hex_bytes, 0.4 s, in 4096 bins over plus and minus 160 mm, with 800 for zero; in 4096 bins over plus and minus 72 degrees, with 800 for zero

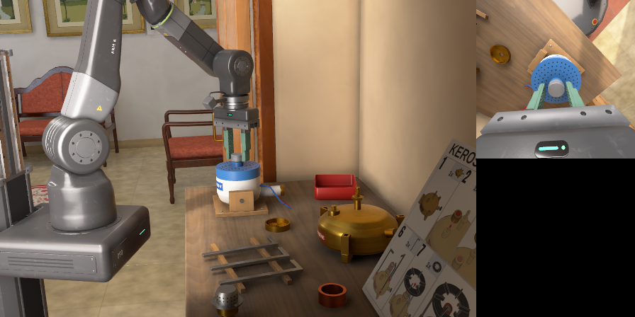R -15 338 1388, 0 100 0, -77 0 64, 41. Base. Camera 1325, -1 24 97, 100 4 0

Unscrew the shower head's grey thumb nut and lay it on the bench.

7FD8057FE8068007F4FE7800800800
